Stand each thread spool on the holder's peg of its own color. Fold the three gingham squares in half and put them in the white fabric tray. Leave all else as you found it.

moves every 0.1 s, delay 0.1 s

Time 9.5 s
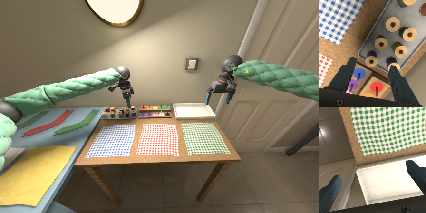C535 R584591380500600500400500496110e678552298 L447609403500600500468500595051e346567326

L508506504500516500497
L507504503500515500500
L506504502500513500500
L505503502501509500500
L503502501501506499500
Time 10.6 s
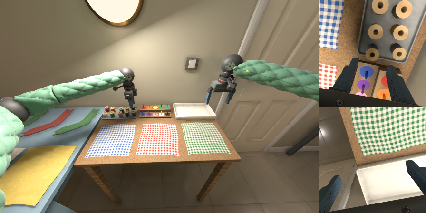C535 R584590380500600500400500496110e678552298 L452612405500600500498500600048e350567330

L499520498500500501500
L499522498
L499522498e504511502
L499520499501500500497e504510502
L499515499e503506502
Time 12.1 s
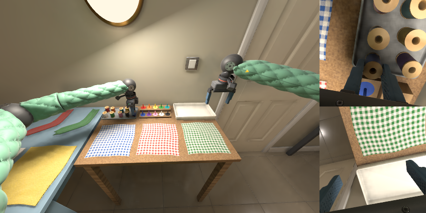C535 R584590380500600500400500496110e678552298 L451628405499600501498499600029e350573329

hold
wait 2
L500492499500500499500
L500485499
L499478499500499499500
L500475499
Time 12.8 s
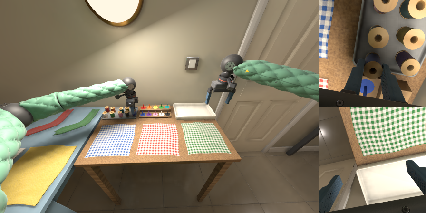C535 R584590380500600500400500496110e678552298 L452625405500600500498500600028e350573329

L507474499
L516477499
L523484500
L526490500e521497517
L525497499e521500516
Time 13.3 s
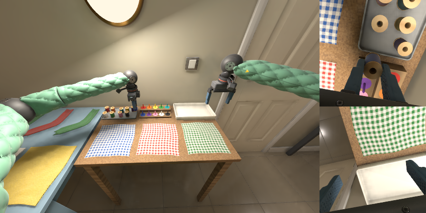C535 R584590380500600500400500496110e678552298 L457615405500600500497500600028e354569333

L522499499e519502514
L516503498e514505510
L511502499
L506501499
hold
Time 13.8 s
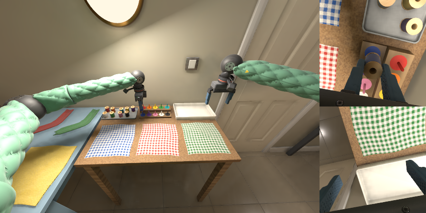C535 R583591380500600500400500496110e678552298 L467615405500600500497500600028e360569338

hold
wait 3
L498499500
hold
L499498499
hold
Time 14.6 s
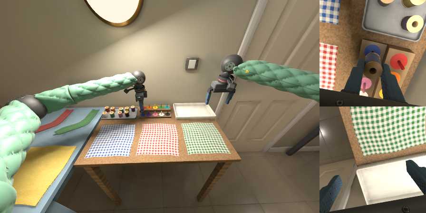C535 R584590380500600500400500496110e678552298 L468616405500600500497500600028e361569338

hold
L499499499
L499501499499501500500
L500503499
L500505499
L500505499
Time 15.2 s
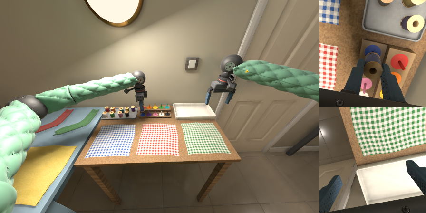C535 R584590380500600500400500496110e678552298 L468616405500600499498501600028e361569338

L499505499
L499504499
L499505499
L499505499
L499505499
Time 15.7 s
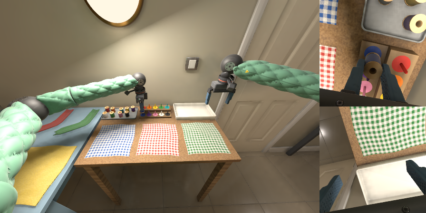C535 R584590380500600500400500496110e678552298 L468620405500600499498501600028e361571338

L499505499
L499505499
L499504499
L500504499
L500504499
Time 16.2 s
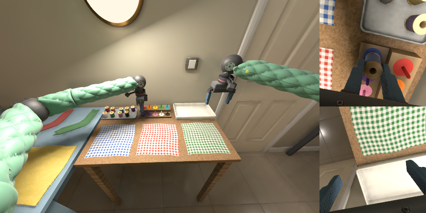C535 R584590380500600500400500496110e678552298 L468623405500600499498501600028e361573338

L499505499
L499505499
L499504499
L499503499
L499502499
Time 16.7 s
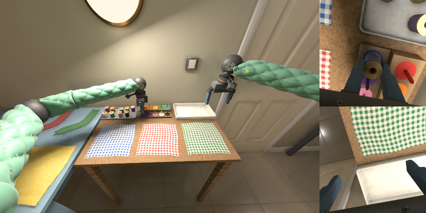C535 R584590380500600500400500496110e678552298 L468626405500600499498501600028e361574338

L499499499
hold
hold
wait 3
L500499499500500500513
hold
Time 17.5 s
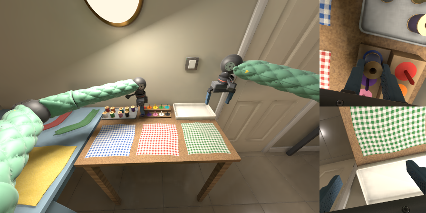C535 R583591380500600500400500496110e678552298 L468626405500600499498501600028e361575338

hold
L499498499
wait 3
L499492499
L499486499
L496479501
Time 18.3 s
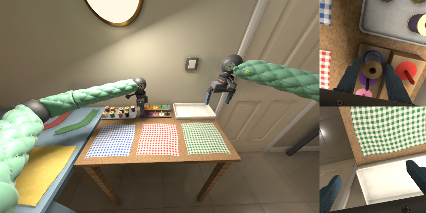C535 R584590380500600500400500496110e678552298 L468626405500600499498501600041e361574338

L491476505
L481477511501500500500
L472483517
L466494520
L465503522e493499495
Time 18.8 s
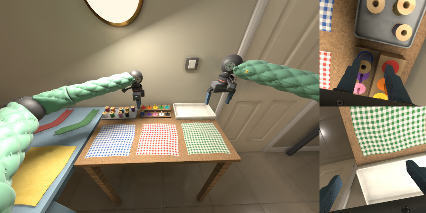C535 R583590380500600500400500496110e678552298 L461616410500600500498500600041e358570336

L469512519
L474515517
L485516509
L494515503501500500500
L498515499
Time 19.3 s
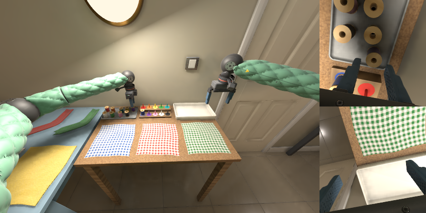C535 R584590380500600500400500496110e678552298 L448621419500600500498500600041e355570333

L499513498
L499510499
L500506499
L500503499
hold
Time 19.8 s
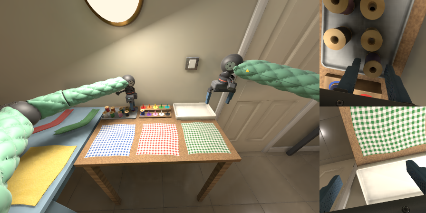C535 R584590380500600500400500496110e678552298 L448627419500600500498500600041e354574333

L499499499
L499498499500500500493
hold
L499499499500500500493
L499499499
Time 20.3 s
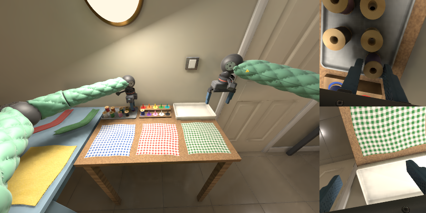C535 R584590380500600500400500496110e678552298 L448628419500600500498500600034e354574333

L499499499500500500493
hold
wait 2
L499490499
L499481499
L499472499
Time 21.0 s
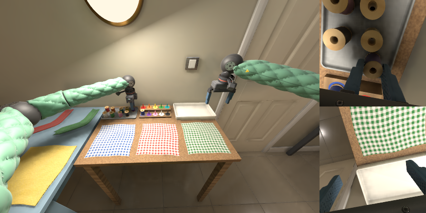C535 R584590380500600500400500496110e678552298 L448626419500600500498500600029e354573333

L501470498
L506472492e505489505
L513479484e504491504
L522484477
L529488475
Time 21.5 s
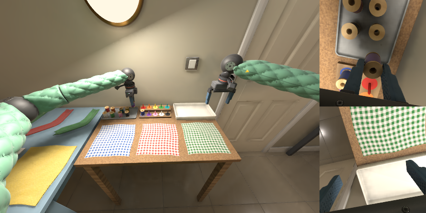C535 R584590380500600500400500496110e678552298 L450615416500600500498500600029e354568333

L533492478
L533497485
L532501490
L533503492
L529505494e522505514
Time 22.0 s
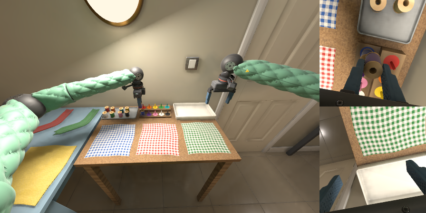C535 R584590380500600500400500496110e678552298 L467612407500600500497500600029e361568339

L526506495e521504513
L520505496e517505510
L515505497e514507508
L508502498e509505505
Le507503504
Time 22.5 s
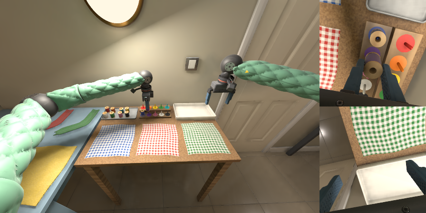C535 R583591380500600500400500496110e678552298 L479616405500600500497500600029e369570343

hold
hold
hold
L499500500
L500503500
L500504500
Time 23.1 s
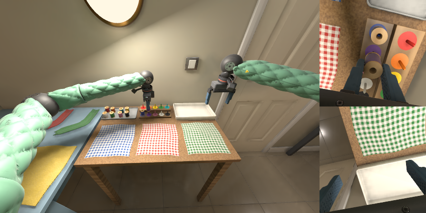C535 R583590380500600500400500496110e678552298 L480616405500600500498500600029e369570344

L500505499
L499505499
L499505499
L499504499
L499504499
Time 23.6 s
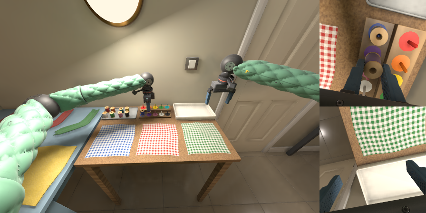C535 R583590380500600500400500496110e678552298 L480619406500600500498500600029e370571344

L499505499
L499505499
L499505499
L500504499
L500504499
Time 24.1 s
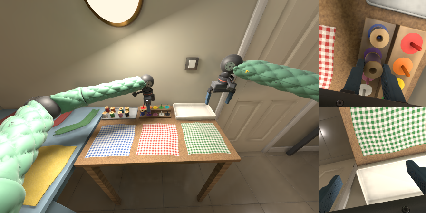C535 R583590380500600500400500496110e678552298 L480622406500600500498500600029e370573344

L499504499
L499505499
L499505499
L499504499
L499503499
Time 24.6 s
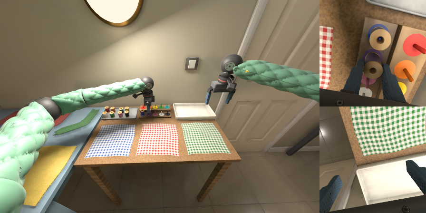C535 R583590380500600500400500496110e678552298 L480625406500600500498500600029e370575343

hold
hold
L500500499500500499512
hold
hold
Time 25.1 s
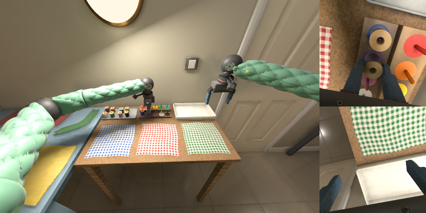C535 R583590380500600500400500496110e678552298 L480626406500600500497500600032e370575343

hold
hold
hold
hold
L499491498
L498484499
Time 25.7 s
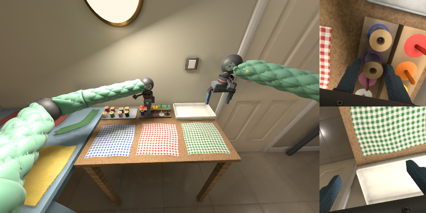C535 R583590380500600500400500496110e678552298 L480626406501600500498500600041e369576343

L496480499500501500500
L491480498500504500500
L480481498500509500500e490490495
L468484497500514500500e481489489
L459488497500518500500
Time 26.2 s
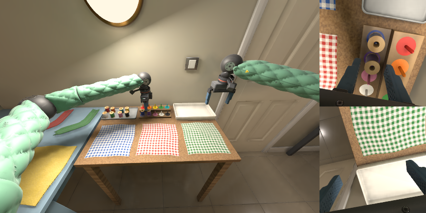C535 R583590380500600500400500496110e678552298 L474617405500600500506500600041e366571342

L456491497500520500500
L456495497500519500500
L457498496500518501500
L454501496500518501500
L450503496500518500500e475500477
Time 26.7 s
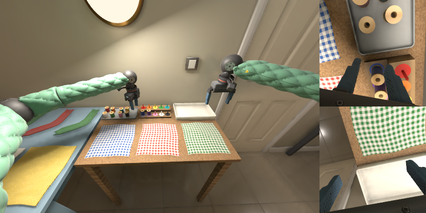C535 R584590380500600500400500496110e678552298 L453615404500600500539500592041e352569331

L449506496500518500500e475500476
L454507496500517500500
L461509497500514500500
L469509498500510500500
L482511498500506500500
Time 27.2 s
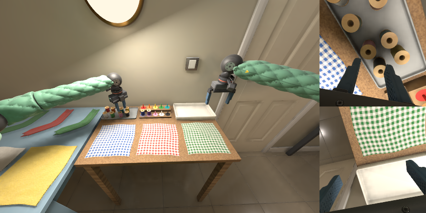C535 R584590380500600500400500496110e679552298 L431619403500600500563500577041e338569318

L492513498
L498514499
L500514499
L500511499
L499509498
